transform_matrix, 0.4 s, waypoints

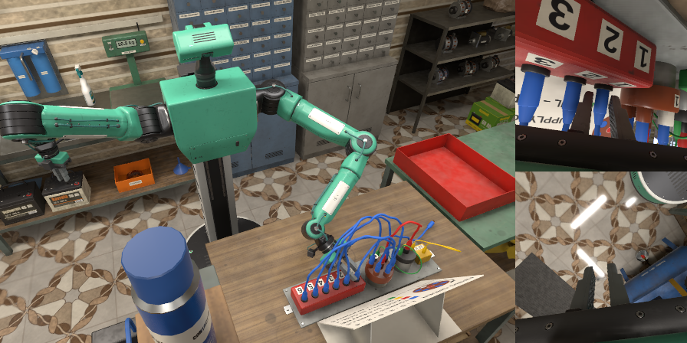R -37 -618 240, 0 0 -100, 50 87 0, 17. L 703 297 83, 75 43 -50, -50 87 0, 22. Base. Camera 1214 -219 1128, -72 25 -65, 35 93 -3
right matrix: -0.866 0.500 0.005 -0.037 0.500 0.866 0.002 -0.618 -0.003 0.004 -1.000 0.240; gripper: 0.017
left matrix: -0.436 -0.498 0.749 0.703 -0.253 0.867 0.429 0.297 -0.864 -0.002 -0.504 0.083; gripper: 0.022
base: 0.000 0.000 0.000

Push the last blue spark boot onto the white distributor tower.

right matrix: -0.866 0.500 0.006 -0.038 0.501 0.866 0.002 -0.618 -0.004 0.005 -1.000 0.239
left matrix: -0.437 -0.497 0.749 0.687 -0.254 0.868 0.428 0.289 -0.863 -0.003 -0.506 0.097
